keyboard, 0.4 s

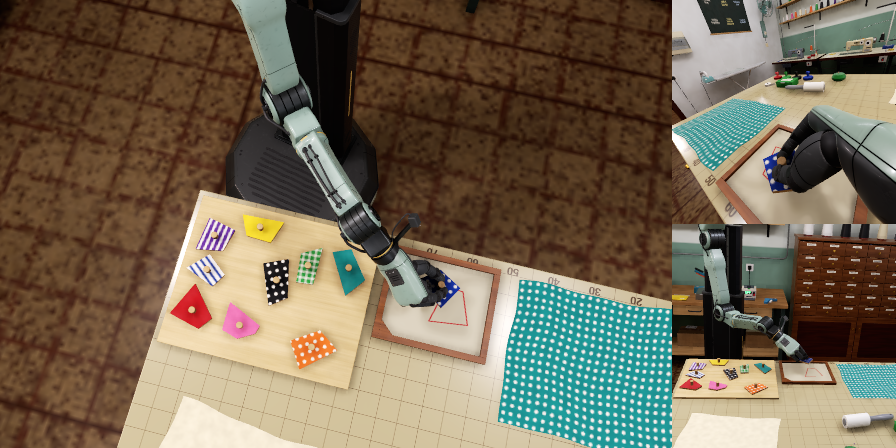R 245 1326 221, 71 70 7, 10 0 -100, 1, tips 19 40 148, 22 68 150, 8 53 84, -13 49 75. Camera 1411, 1 96 27, 100 -1 0

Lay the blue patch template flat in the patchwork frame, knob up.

> d55 f1 w11 q16 x1
